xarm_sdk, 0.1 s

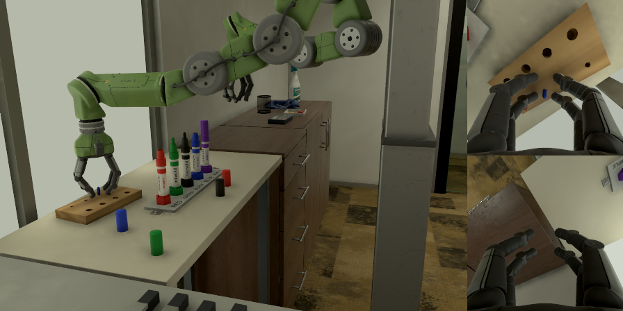R 442 -351 204, 0 0 -100, 50 87 0, 31, tips 19 -24 147, 18 24 146, -18 23 147, -18 -23 146. L 613 259 43, 0 0 -100, 71 71 0, 22, tips 19 19 147, 18 -19 147, -18 -19 146, -18 19 146. Base. Camera -64 1125 398, 33 -91 -25, -94 -33 -2
right.set_servo_cartesian([442.2, -351.2, 204.5, -179.8, 0.1, 150.1])
right.set_gripper_position(211)
right.move_thumb(18.6, -23.8, 146.8)
right.move_index(18.4, 23.6, 146.5)
right.move_middle(-18.4, 23.5, 146.5)
right.move_ring(-18.4, -23.2, 146.5)
left.set_servo_cartesian([613.4, 258.7, 43.0, -179.7, -0.1, 135.1])
left.set_gripper_position(150)
left.move_thumb(18.7, 19.4, 147.0)
left.move_index(18.4, -18.9, 146.6)
left.move_middle(-18.4, -19.2, 146.5)
left.move_ring(-18.4, 19.2, 146.2)
base.move(0.0, 0.0, 0.0)

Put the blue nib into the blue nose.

right.set_servo_cartesian([442.1, -351.1, 204.5, -179.7, 0.1, 150.1])
right.move_thumb(18.6, -23.2, 146.1)
right.move_index(18.4, 23.9, 146.5)
right.move_middle(-18.4, 23.2, 146.6)
right.move_ring(-18.4, -23.5, 146.5)
left.set_servo_cartesian([612.6, 259.0, 39.1, -179.9, -0.1, 135.1])
left.set_gripper_position(152)
left.move_thumb(18.7, 19.3, 147.0)
left.move_index(18.4, -18.8, 146.6)
left.move_middle(-18.4, -19.3, 146.4)
left.move_ring(-18.4, 19.5, 146.2)
base.move(-0.1, -0.1, 0.0)
